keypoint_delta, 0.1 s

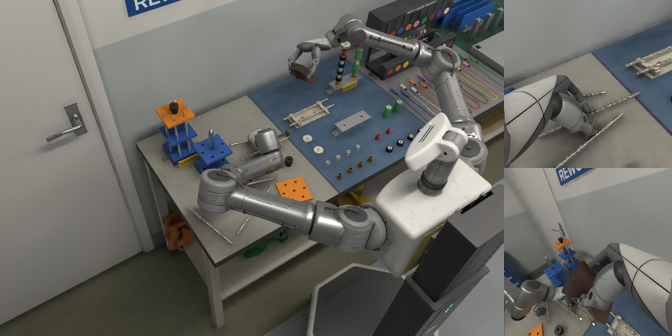R 178 1067 1294, -34 68 -65, -89 0 46, 36, tips 13 19 135, 25 73 136, 7 71 136, -11 78 132. L 66 1359 1194, 24 96 16, 55 0 -84, 0, tips 18 -41 122, 20 -59 122, 7 -49 68, -11 -47 60. Base. Camera 1362, 1 78 63, 100 -1 0

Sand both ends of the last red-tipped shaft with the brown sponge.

R500500500486500507513500493t501509500i500497499m500496499r500498500 L500502500500500499500500499t499501500i500498500m500500499r500500500 B500500500
